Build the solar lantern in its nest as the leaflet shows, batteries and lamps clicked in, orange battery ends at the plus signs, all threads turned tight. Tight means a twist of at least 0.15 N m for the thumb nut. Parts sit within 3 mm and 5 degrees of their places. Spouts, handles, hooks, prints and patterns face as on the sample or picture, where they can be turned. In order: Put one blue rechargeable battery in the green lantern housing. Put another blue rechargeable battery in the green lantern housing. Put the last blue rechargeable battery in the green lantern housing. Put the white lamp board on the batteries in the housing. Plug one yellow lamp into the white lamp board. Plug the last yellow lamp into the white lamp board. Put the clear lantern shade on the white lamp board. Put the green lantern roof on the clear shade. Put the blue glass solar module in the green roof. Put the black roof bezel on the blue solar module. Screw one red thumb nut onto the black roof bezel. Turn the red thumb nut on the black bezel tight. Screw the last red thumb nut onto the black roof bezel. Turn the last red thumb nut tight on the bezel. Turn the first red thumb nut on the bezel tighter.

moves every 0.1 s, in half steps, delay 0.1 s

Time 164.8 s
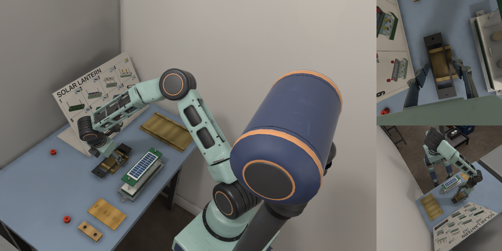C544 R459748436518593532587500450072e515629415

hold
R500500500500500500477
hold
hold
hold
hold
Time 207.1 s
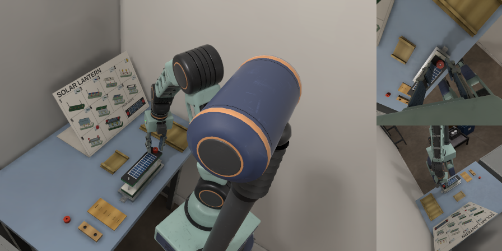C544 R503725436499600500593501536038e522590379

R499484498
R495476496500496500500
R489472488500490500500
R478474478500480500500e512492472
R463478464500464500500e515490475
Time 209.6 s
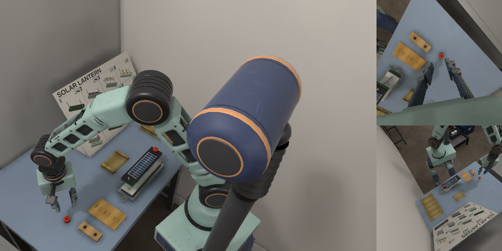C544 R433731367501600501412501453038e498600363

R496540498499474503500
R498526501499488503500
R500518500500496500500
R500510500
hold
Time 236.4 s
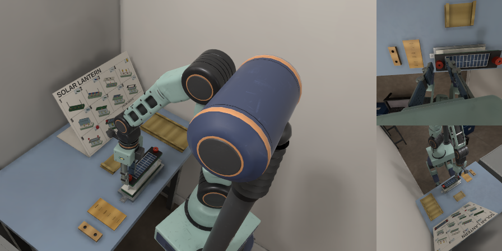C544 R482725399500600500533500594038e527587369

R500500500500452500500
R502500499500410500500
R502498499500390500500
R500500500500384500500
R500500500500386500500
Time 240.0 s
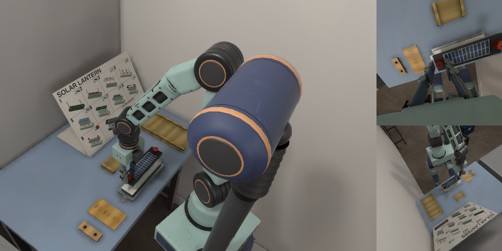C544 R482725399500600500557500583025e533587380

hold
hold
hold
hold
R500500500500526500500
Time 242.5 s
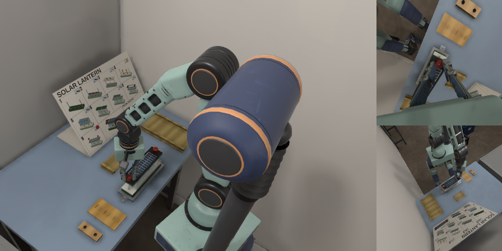C544 R482725399500600500400500499021e529586372

R499502503501616502500
R501502502503616501500
R501502502500614500500
R501502502500614500500
R500502500500614500500
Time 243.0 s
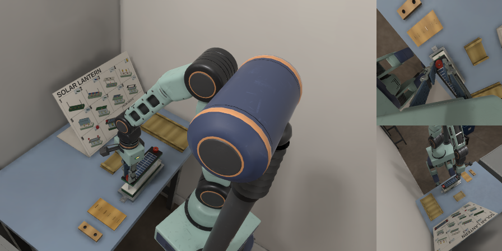C544 R482725399500600500443500582021e528586371

R500502500500616500500
R500502500500616500500
R500502500500592500500
R500502500500544500500
hold
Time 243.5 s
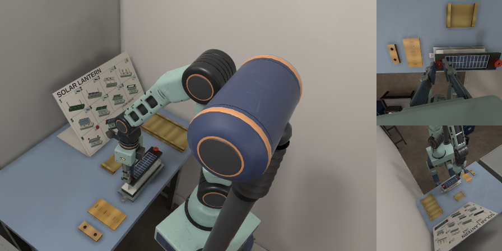C544 R482726399500600500532500595021e527587369

hold
R500500500500500500516
hold
hold
hold
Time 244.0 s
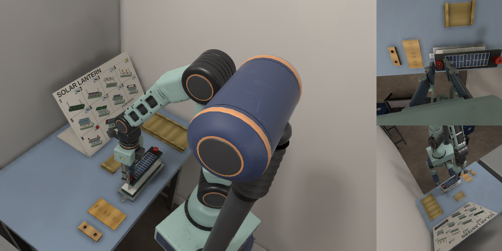C544 R482726399500600500534500594033e527587369

hold
hold
R500502500500492500500
R500502500500452500500
R497500499500408500500
R498498501500388500500
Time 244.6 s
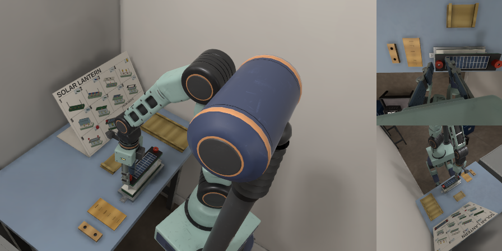C544 R482726399500600500520500598038e527587369

R500500500500386500500
R500500500500386500500
R500500500500384500500
R500500500500384500500
R500500500500386500500
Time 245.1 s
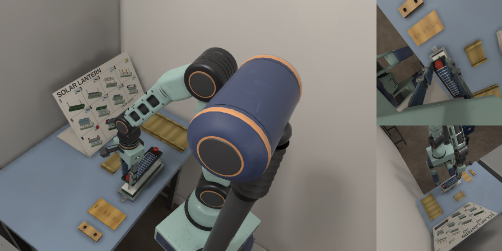C544 R482726399500600500417500556038e528586372

R500500500500386500500
R500500500500386500500
R500500500500386500500
R500500500500386500500
R500500500499384498500
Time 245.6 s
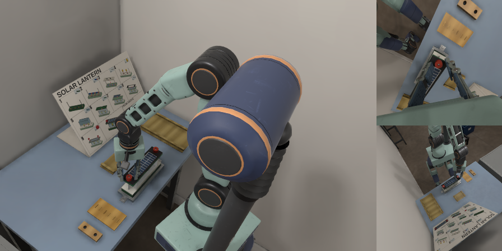C544 R482726399499600500407500464038e529586373

R500500500499384498500
R500500500500386500500
R502500499500384500500
R499500498500386500500
R499502498500386500500
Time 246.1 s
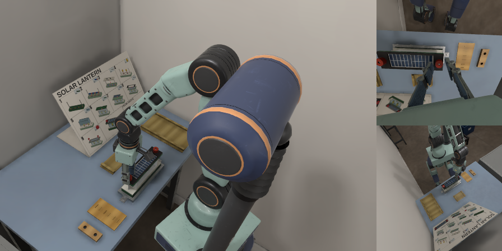C544 R482726399500600500488500401038e530586375

R500500500500388500500
R500500500500386500500
R500500500500384500500
R500500500500384500500
R500500500500384500500e501500502
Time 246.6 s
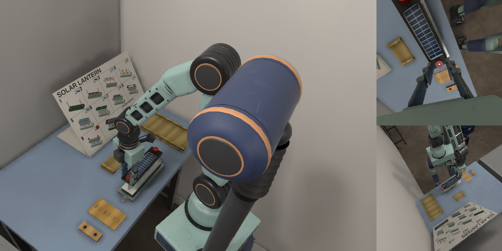C544 R482726399500600500581500441038e531587377

R500500500500384500500
R500500500500386500500
R501500502500386500500
R500500500500386500500
R500500500500394500500
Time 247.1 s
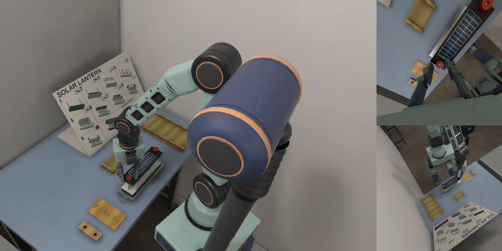C544 R482726399501600500590499544038e532587379

R500500500500434500500
R500500500500474500500
hold
hold
R500500500500502500462
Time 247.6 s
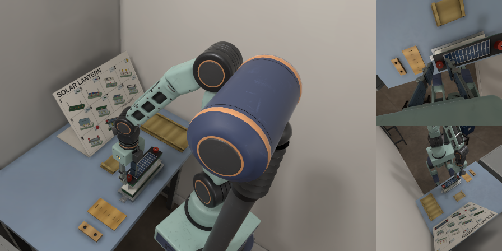C544 R482726399501600500556499583038e533587380

hold
R501500502
hold
hold
hold
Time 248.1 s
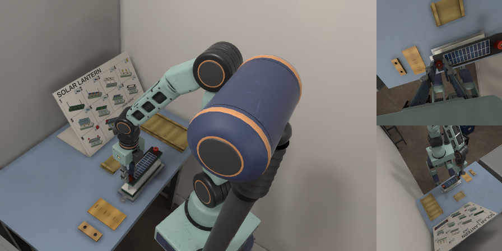C544 R482726399501600500557499582022e533587380

hold
hold
R500500500500508500500
R500500500500548500500
R500500500500592500500
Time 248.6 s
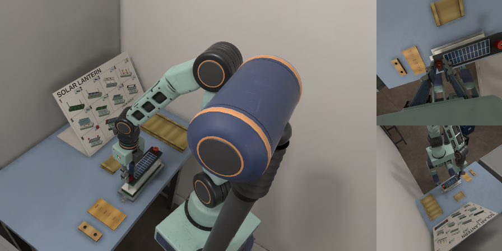C544 R482726399501600500559499581021e533587380

R500500500500614500500
R500500500500618500500
R500500500500618500500
R500500500500618500500
R500500500500618500500
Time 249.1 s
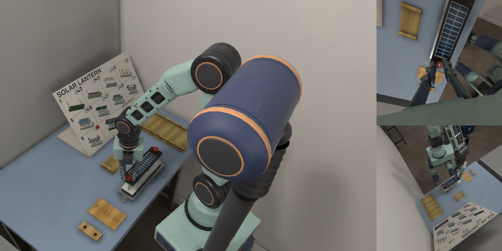C544 R482726399501600500600499494021e531587378

R500500500501620502500
R499500498501620502500
R497500499500618500500
R498500501500618500500
R498500501501618502500
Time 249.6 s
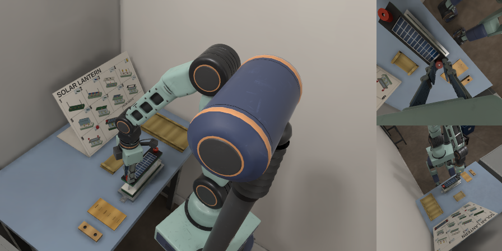C544 R482726399501600499540499408021e530587376

R498500501503618501500
R498500501502618499500
R498500501502618499500
R498500501503618501500
R499500503503618501500
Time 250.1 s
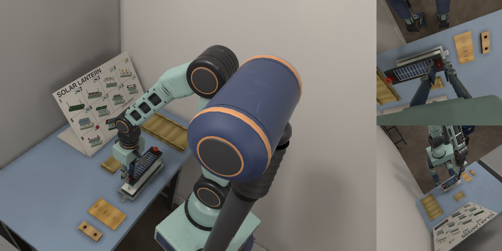C544 R482726399501600499436500423021e529587374

R499500503503618501500
R499500503502618499500
R499500503502618499500
R501502502503618501500
R501502502503620501500
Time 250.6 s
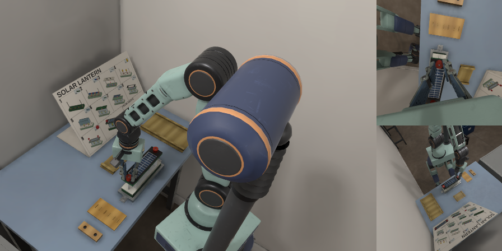C544 R482726399501600500403501523021e528587372

R501500502500618500500
R499500503500618500500
R501502502500618500500
R501502502500612500500
R501500502500572500500
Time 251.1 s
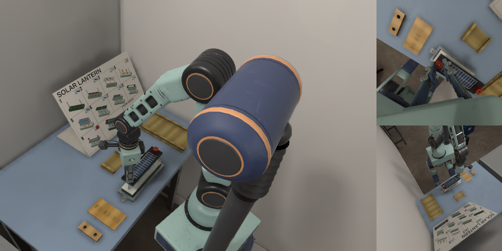C544 R482726399500600500487500599021e526587369

hold
hold
hold
R501500502500500500517
hold
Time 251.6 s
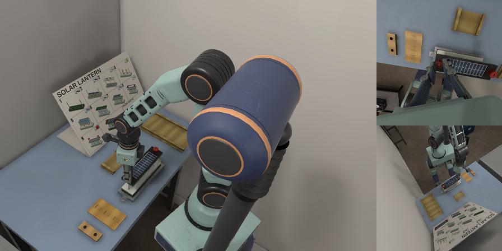C544 R482726399501600500508500600023e526587369

hold
hold
hold
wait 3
R499500498500500500462
R501500497500506500500
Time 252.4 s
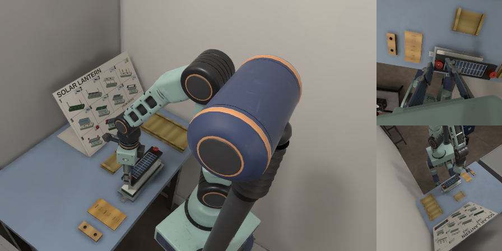C544 R482726399501600500508500600035e526587369

R501500497500530500500
R500500500500550500500
R500500500500538500500
hold
hold
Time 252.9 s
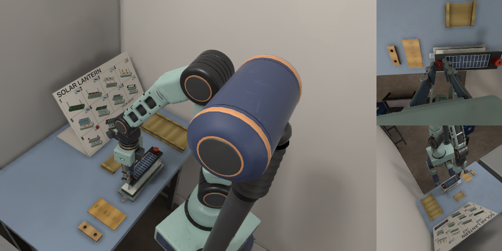C544 R482726399501600500533500594021e526587368

hold
R500500500500502500517
hold
hold
hold
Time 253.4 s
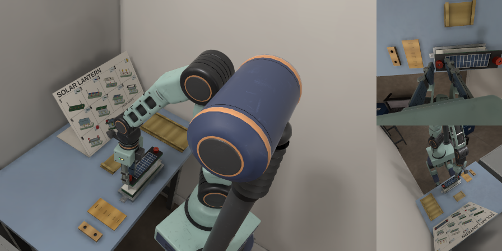C544 R482726399501600500534500594039e526587368

hold
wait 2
R500500500500492500500
R500500500500456500500
R500498500500418500500
R500498500500400500500
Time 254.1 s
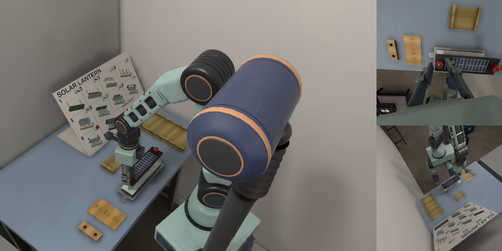C544 R482726399500600500503500600038e527587369

R500498500500402500500
R500500500500438500500
hold
hold
hold
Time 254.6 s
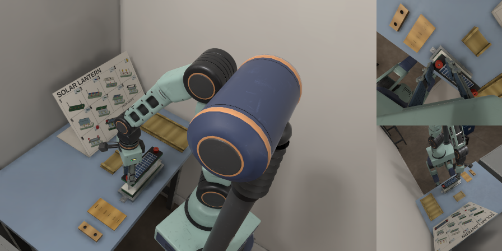C544 R482726399500600501457500590038e528586370

R500500500500500500462
hold
hold
hold
hold
hold
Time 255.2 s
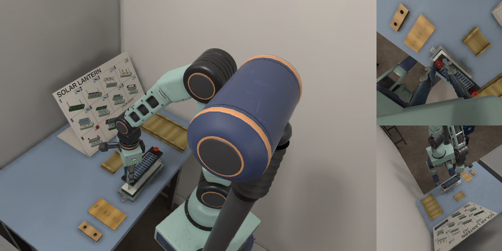C544 R482726399500600501457499590022e528586370

hold
hold
R500500500499520498500
R500500500500556500500
R500500500500580500500
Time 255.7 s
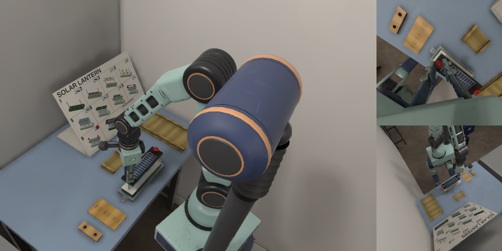C544 R482726399500600501467500594021e527587370

R500500500498590501500
R500500500498570501500
R500500500498538501500
hold
hold
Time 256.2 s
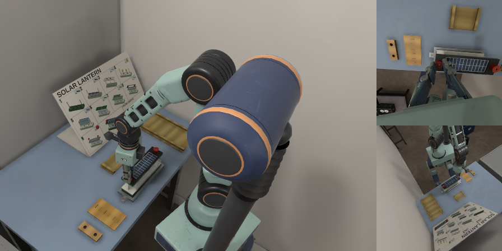C544 R482726399500600501520499598021e527587368

R500500500499504498517
hold
hold
R500500500498500501500
hold
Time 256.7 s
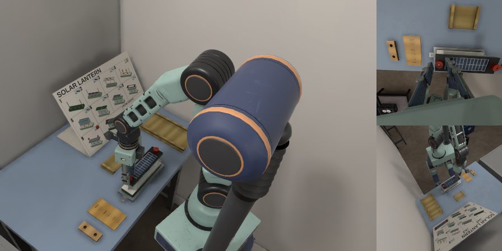C544 R482726399501600500522500598039e526587368

hold
R500496500500492500500
R500492500500480500500
R500484500500464500500
R503480501500448500500
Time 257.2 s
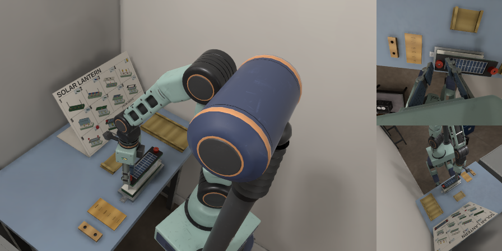C544 R482724399501600500511500599039e527586369

R507476508500428500500
R509476516500412500500
R513482522500402500500
R517490529500396500500
R517494529500396500500
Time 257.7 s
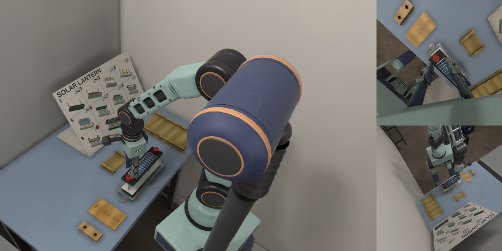C544 R484719403500600500440500580039e534585369

R517496529500394500500
R516498528500396500500
R514500529502396499500
R514500529502396499500
R516500528500394500500
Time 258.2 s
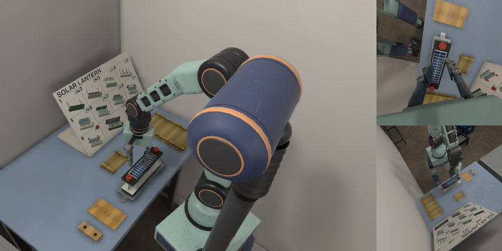C544 R489718411500600500400500494039e535585371

R518500527500396500500
R516500528502396499500
R515500526502394499500
R515502526500396500500
R515502526500398500500
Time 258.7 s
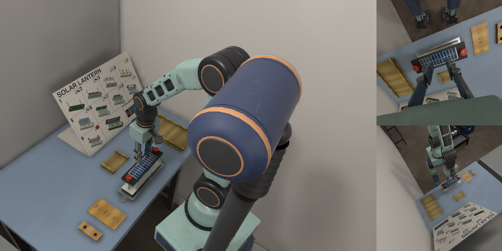C544 R493718418499600500450500414039e536585373

R516500528502396499500
R516498528502394499500
R516500528500396500500
R516502528500396500500
R516502528502396499500
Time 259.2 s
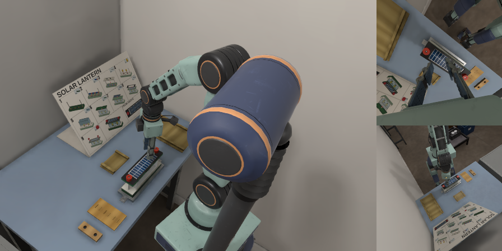C544 R498718426499600499551500414039e536586378

R516502528502394499500
R517502529500394500500
R519506528500398500500
R517510525502404499500e493506516
R511516519502414499500
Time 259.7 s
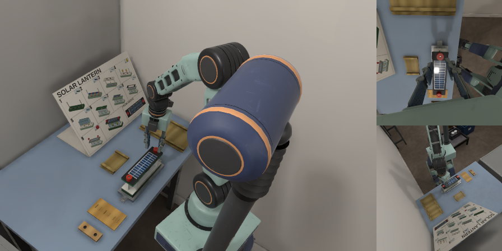C544 R502719433500600499599500483039e536587381

R505520513500426500500
R504520507500442500500
R501518502500456500500
R499514498500470500500
R500508500502482499500e508502509
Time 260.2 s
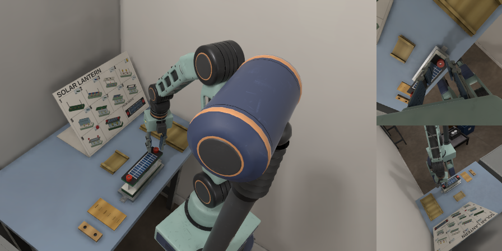C544 R503724435500600499592500539039e534588386

hold
R502500499501498502500
R500500500
hold
R501500502500500500461
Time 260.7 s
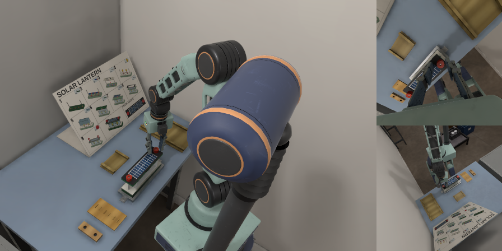C544 R503725435500600500589500545039e535588388

R504500502
R506500503500508500500
R505500501500548500500
R503500501500592500500
R502500499500612500500
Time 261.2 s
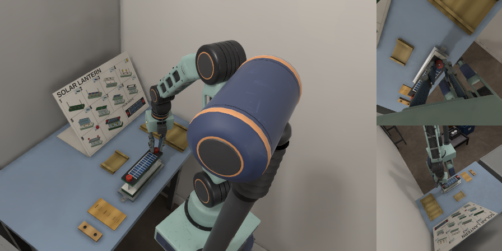C544 R504725436500600500599500511022e534588387

R500500500500614500500
R500500500500614500500
R500500500500616500500
R500500500500614500500
R500500500500614500500
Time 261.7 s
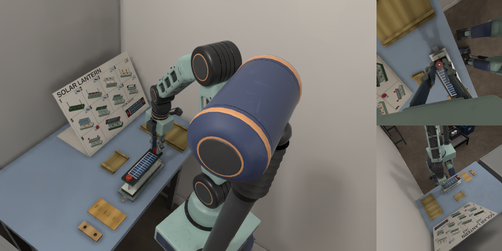C544 R504725436500600500557500418021e531589385

R500500500501614502500
R500500500501614502500
R498500501500616500500
R498500501500614500500
R500500500501616502500
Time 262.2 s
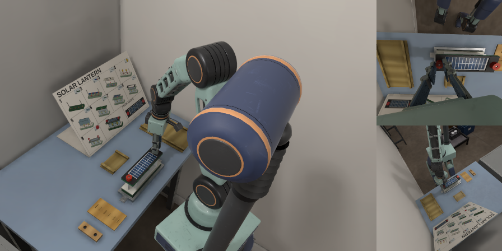C544 R504725435500600499466500406021e529589384

R501500502501616502500
R499500503500614500500
R499500503500616500500
R501500502503616501500
R501500502503616501500e478504485
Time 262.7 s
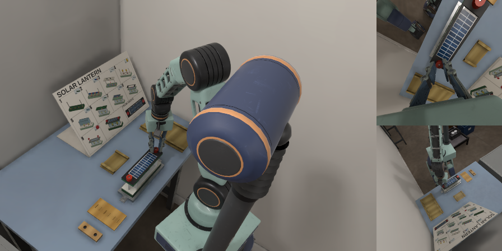C544 R504725435500600500401500486021e525589382

R502500503500616500500
R502500503500614500500
R502500503502614499500
R501500502502614499500
R502500503500616500500
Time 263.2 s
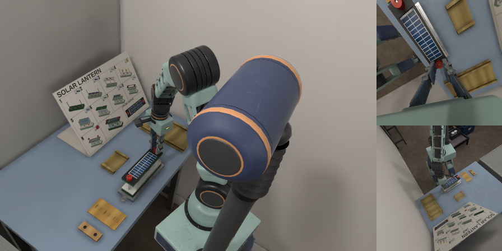C544 R504725435500600500441500580021e519590378

R504500502500614500500
R503500501502616499500
R503500501501616497500e455518475
R504500502499614498500
R501500502500606500500
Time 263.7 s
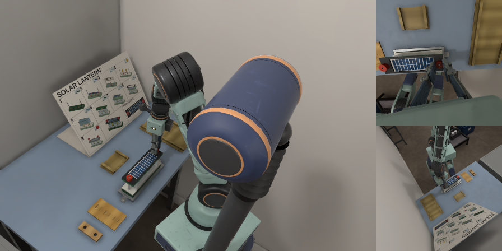C544 R504725435500600500543500590021e511593374

R501500502500568500500
hold
hold
hold
R501500502500500500517
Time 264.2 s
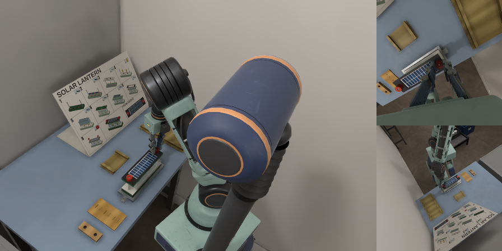C544 R504725436500600500575500566021e505596371

hold
hold
R501500497
hold
hold
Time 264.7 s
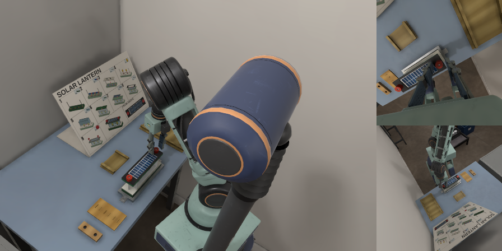C544 R504725436500600500575500566038e505596371

R500500500500474500500
R502500499500430500500
R502500499500400500500
R502500499500390500500
R500500500500390500500
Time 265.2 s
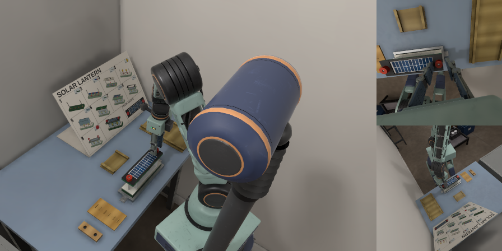C544 R504725435500600500529500596038e510594373

R500500500500390500500
R500500500500390500500
R500500500500386500500
R500500500500388500500
R500500500500388500500
